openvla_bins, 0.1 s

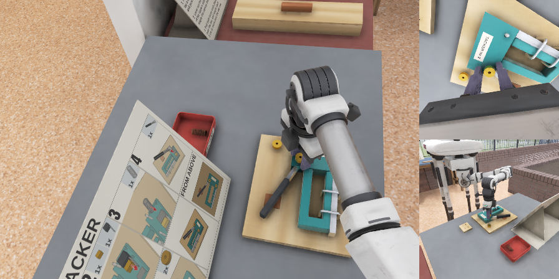R 197 39 775, 11 55 83, 39 74 -55, 29. Base. Camera 741, -13 -55 -83

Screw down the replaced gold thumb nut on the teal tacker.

128 128 128 124 105 94 68 128 128 128
